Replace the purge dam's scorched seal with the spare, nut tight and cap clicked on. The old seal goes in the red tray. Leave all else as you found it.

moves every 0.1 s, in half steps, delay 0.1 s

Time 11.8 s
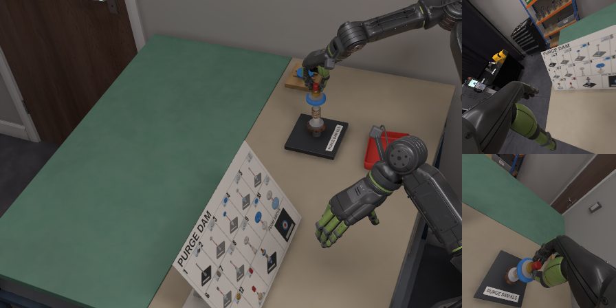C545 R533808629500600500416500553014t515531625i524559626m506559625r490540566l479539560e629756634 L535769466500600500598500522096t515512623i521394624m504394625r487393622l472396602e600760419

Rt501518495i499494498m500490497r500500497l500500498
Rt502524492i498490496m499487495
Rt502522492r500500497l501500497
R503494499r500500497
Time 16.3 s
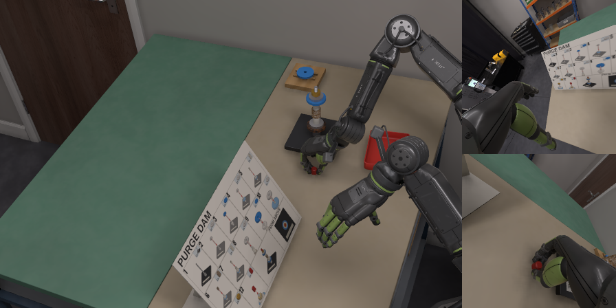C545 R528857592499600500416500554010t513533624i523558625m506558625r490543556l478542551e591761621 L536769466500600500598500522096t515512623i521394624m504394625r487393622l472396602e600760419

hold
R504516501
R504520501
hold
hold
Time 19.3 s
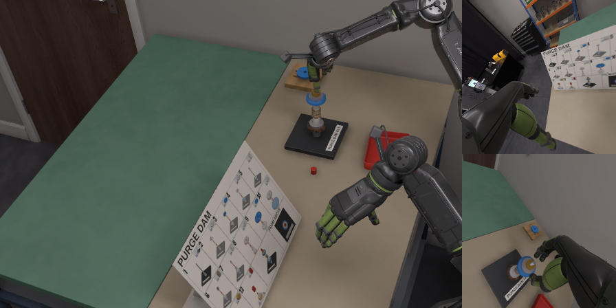C545 R533804628500600500506500600034t515522624i524571625m506571626r490540566l479539560e605742617 L535769466500600500598500522096t515512623i521394624m504394625r487393622l472396602e600759419

R504544501502524501500
R503528497500516500500
R503512497
hold
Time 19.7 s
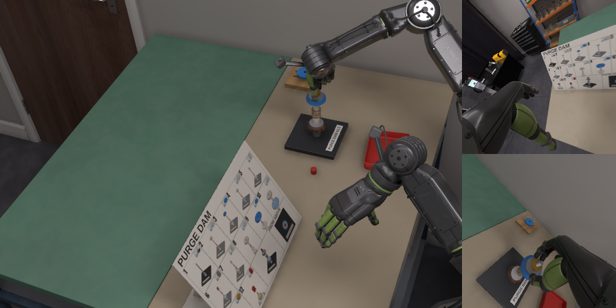C545 R533813628501600500521500598034t515522624i524571625m506571626r490540566l479539560e601744616 L535769466500600500598500522096t515512623i521394624m504394625r487393622l472396602e600759419

hold
hold
hold
R502496501t500505500i500495500m500494500
R503494503
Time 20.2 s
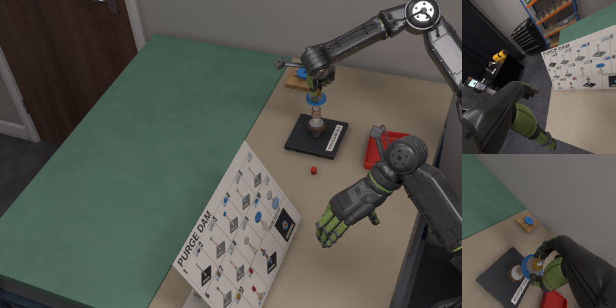C545 R533813629501600500521500598033t515522624i524571625m506571626r490540566l479539560e601744616 L535769466500600500598500522096t515512623i521394624m504394625r487393622l472396602e600759419

Rt500505500i500495500m500494500
R504496499501498503500t500504500i500494500m501494499
Rt500504500m501499499
R503496499500498500500t500501500i500499500m500498499
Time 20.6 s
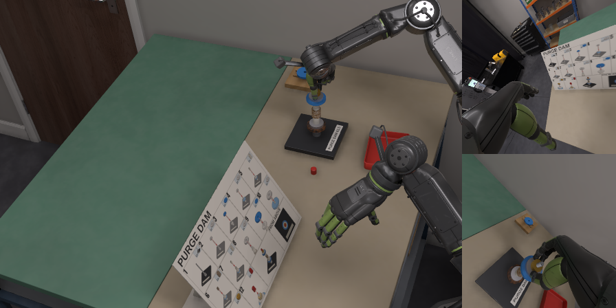C545 R533812629500600500521500598021t515528625i524564626m507565626r490540566l479539560e602744616 L535769466500600500598500522096t515512623i521394624m504394625r487393622l472396602e600759419

Rt501512497i499494498m499493498r500500498l500500499
R501498498500492500500t502523492i498489496m499487495r500500497l501500497
R503496499500456500500t503527490i498486495m499486494r500500497
R504494501500418500500t503526490r500500497l501501497e569512549
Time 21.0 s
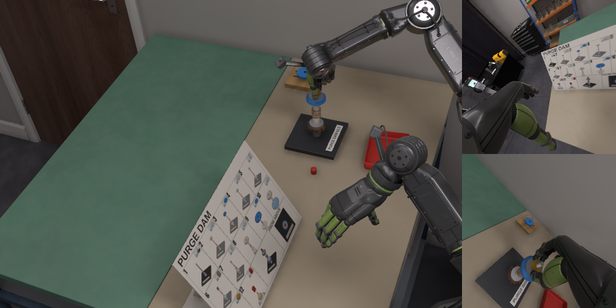C545 R533813629500600500514500599018t515530624i524563625m506564625r490540564l479539558e605745619 L535769466500600500598500522096t515512623i521394624m504394625r487393622l472396602e600759419

R506494502499400502500t503529489i498485495m500485494r500500497
R504494501501404503500t502531487i497484495m500485494r500500497l500500498
R502494501502438501500i497484494r500500497l500500498
Rt501532486i497485494l500500498
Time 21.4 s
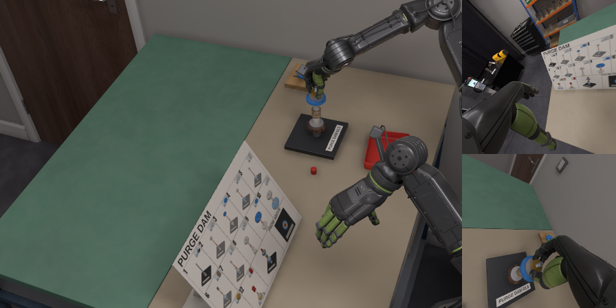C545 R533813629500600499446500584017t517530624i524562625m505562625r490540560l479540554e620752631 L535769466500600500598500522096t515512623i521394624m504394625r487393622l472396602e600759419

Rr500501497l500501498
hold
Rt501530488i497486495m500487494l500501498
R503494499t501528489i497487495m500488494r499501499
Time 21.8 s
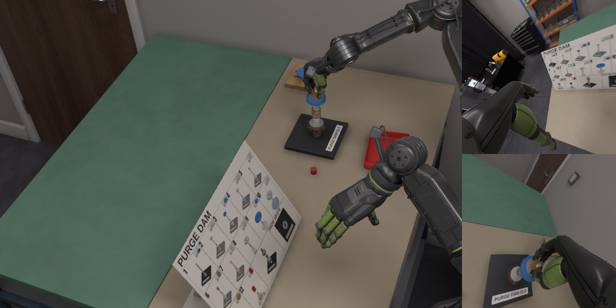C545 R533813629500600500444500583017t516530624i524562625m505562625r490541557l479541552e620752631 L535769466500600500598500522096t515512623i521394624m504394625r487393622l472396602e600759419

R501494496500494500500t500526490i498488496m501489495l500501499
R503494499500460500500t500525491r500501499e531518516
R504494501500424500500t500524491i498489496m500489495r500501499
R504494501500410500500t501523492r500502499e556552534
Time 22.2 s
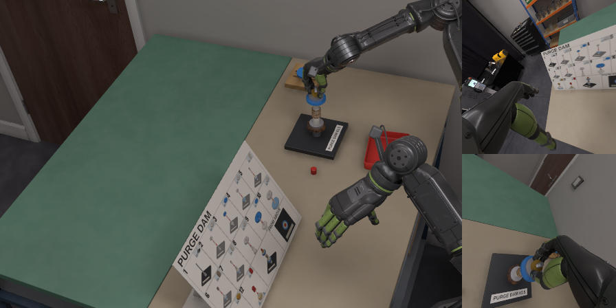C545 R533813628500600500423501563018t515530624i524562625m506563626r490542556l478542551e627757635 L535769466500600500598500522096t515512623i521394624m504394625r487393622l472396602e600760419

R504494501500410500500t501522492m499489495
R504494501502410501500m500490496
R503494503502414501500
R505496506500412500500t499521493e487586523
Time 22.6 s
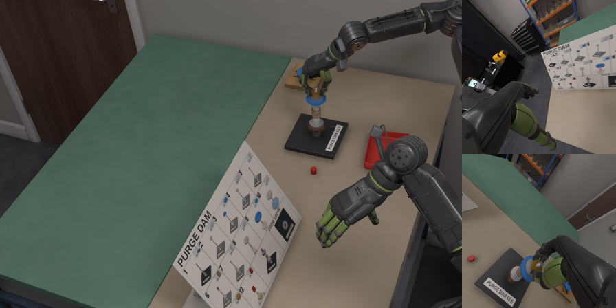C545 R533813628500600500400500510018t516530624i523563625m506563625r490543556l478542551e632768640 L535769466500600500598500522096t515512623i521394624m504394625r487393622l472396602e600760419

R505496504498406499500
R503496503500402500500
R503496503500402500500
R505498504501402498500e384596481
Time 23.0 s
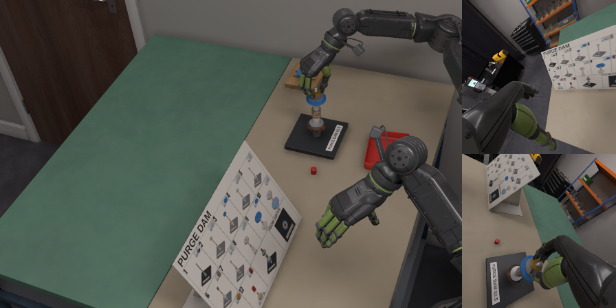C545 R533812628499600500424499435018t516530624i524563625m506563626r490543556l478542551e621786642 L535769466500600500598500522096t515512623i521394624m504394625r487393622l472396602e600760419

R506500506499402497500
R505502504499416497500
R506502500501446496500t497519493e429512465
R506500500501468496500e464488482
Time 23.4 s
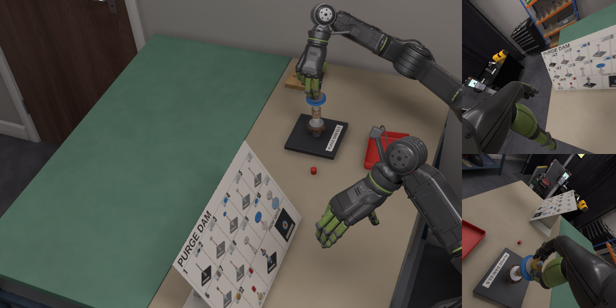C545 R533812628499600499472499404018t516531624i524564626m506564626r490543556l478542551e599797634 L535769466500600500598500522096t515512623i521394624m504394625r487393622l472396602e600759419

R506502500501474498500e481478492
R506502500501474498500e489468495 Le500498500
R504502499501474498500e491462495 Le499500502
R504502499501476498500e490460493
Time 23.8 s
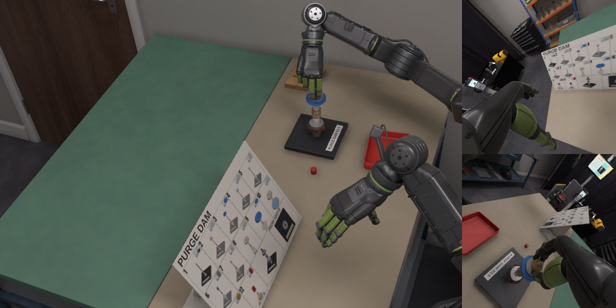C545 R533812628499600500489499401018t514531624i524563625m506564626r490543556l478542551e597791632 L535769466500600500598500522096t515512623i521394624m504394625r487393622l472396602e600759419

R504504499501476498500e490462491
R504504501501482498500
Ri499489497e493486496
hold
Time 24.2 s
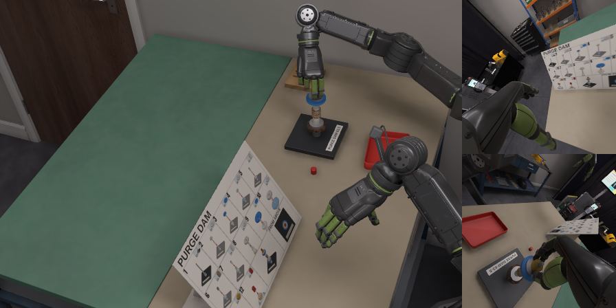C545 R533812628499600500504500400018t514530624i523563625m506564626r490543556l478542551e595785631 L535769466500600500598500522096t515512623i521394624m504394625r487393622l472396602e600759419

hold
Rt500519494i498490497
Rt500509497i499495498m500495498
Rt500499500i500501500m500501500
R506502502499502497500t500498500i500502500m500502500
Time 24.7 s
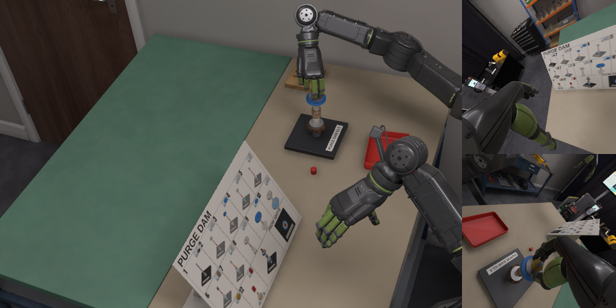C545 R533812628499600500504500400019t514530624i525563625m506564626r490543556l478542551e595785631 L535769466500600500598500522096t515512623i521394624m504394625r487393622l472396602e600759419

R506502500499510497500t500496500i500504500m500504500
R504502499501544498500t500496500i500504500m500504500
R504498499501580498500m500503500
R506496500500598500500
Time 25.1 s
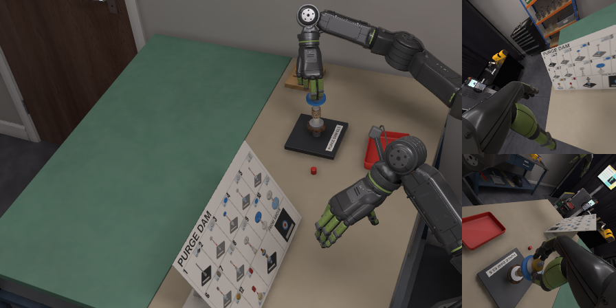C545 R533812629501600500474500403028t514525624i525568625m506569626r490543556l478542551e604787636 L535769466500600500598500522096t515512623i521394624m504394625r487393622l472396602e600759419

R506498500500602500500i500502500m500501500
R504498499500602500500i500501500
R503498499500602500500
R503498497499602502500
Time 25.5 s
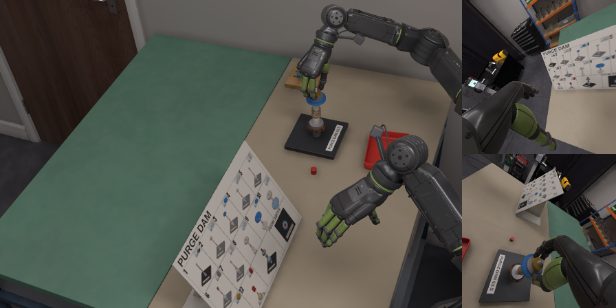C545 R533812629501600500415501448030t514525624i525570625m506570625r490543556l478542551e622791642 L535769466500600500598500522096t515512623i521394624m504394625r487393622l472396602e600759419

R503498497499602502500i499499500e540508506
R503496499500602500500i499500500
R503496499498600499500
R501498498500600500500
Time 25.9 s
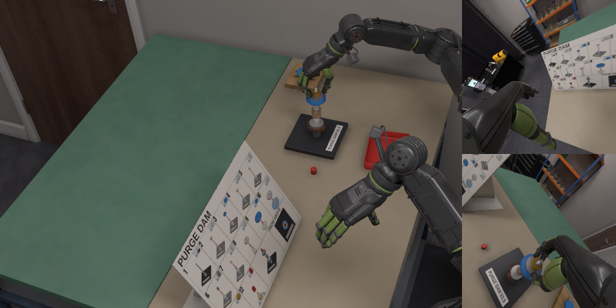C545 R533812629501600500401501511030t514525624i524569625m506570625r490543556l478542551e626791643 L535769466500600500598500522096t515512623i521394624m504394625r487393622l472396602e600760419

R501498496500602500500r500499502l500499501
R501498496500602500500r500500503l500500502
R501498498500596500500t501500500r500498505l500500503e426492481
R503498499501570498500r500499504l500499503
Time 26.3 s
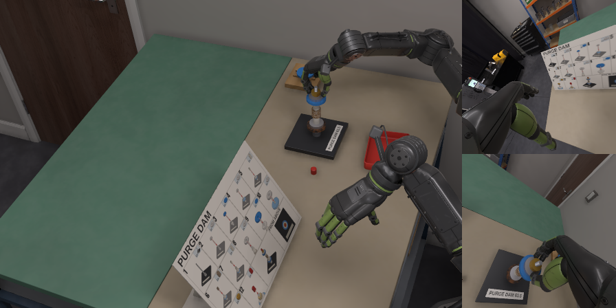C545 R533812629499600500441500581030t514525624i524570625m506570625r490542559l478542553e614790640 L535769466500600500598500522096t515512623i521394624m504394625r487393622l472396602e600759419

R503498497501542498500m500499500r500498506l501498506
R504498499501526498500l501498504
R504496499501524498500r500499503l501499503e480492492 Le499500502
R503496497500524500500r500500502
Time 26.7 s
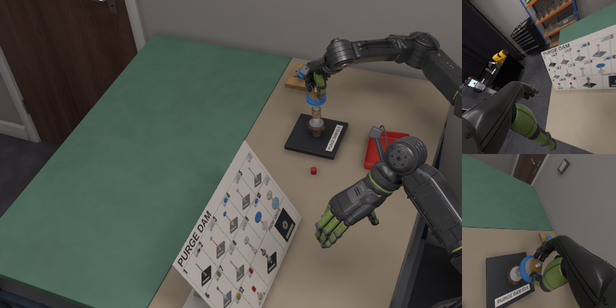C545 R533813629500600500461500592030t515525624i524570625m506569625r490540565l479539558e608789638 L535769466500600500598500522096t515512623i521394624m504394625r487393622l472396602e600759419

R501498496500522500500r500500501l500500501
R501502496499522497500e485480493 Le499500502
R501500496498522499500e492468493
R501498496500528500500t501499501e490456491
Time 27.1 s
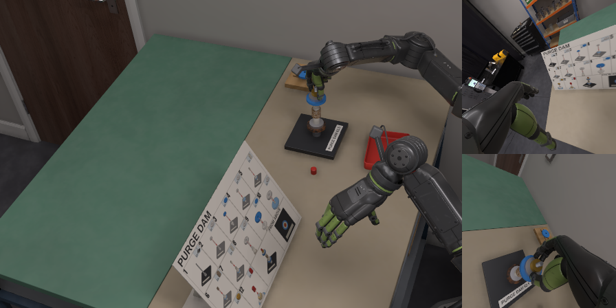C545 R533813628500600500478500597029t514525624i524570625m506569625r490540566l478539559e605785636 L535769466500600500598500522096t515512623i521394624m504394625r487393622l472396602e600759419

R501500496500532500500e485452487
R503498499500536500500e481448481
R503500499501538498500e479450479
R503500499501540498500m501500500e476454476
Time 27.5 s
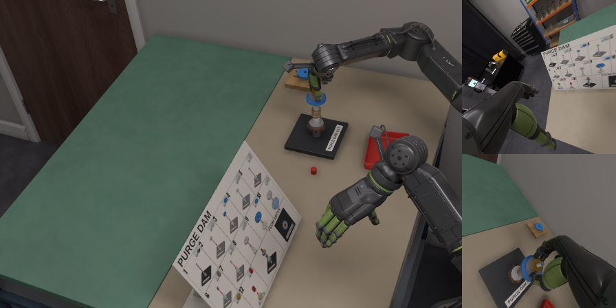C545 R533812628500600500506500600031t515524625i524570625m506569626r490540566l478539559e602775633 L535769466500600500598500522096t515512623i521394624m504394625r487393622l472396602e600759419

R503498497500534500500
R503498499500518500500
Re495490494
Rt500501499m500499499
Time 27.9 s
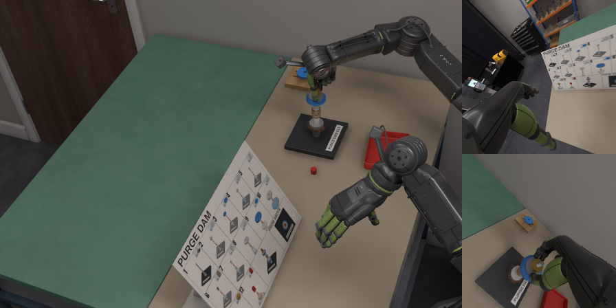C545 R533812629500600500522500598031t515524625i524570625m507570626r490540566l478539559e599770630 L535769466500600500598500522096t515512623i521394624m504394625r487393622l472396602e600759419

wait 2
Rm499500500
Rt500504500
R504498499500498500500
R504496499
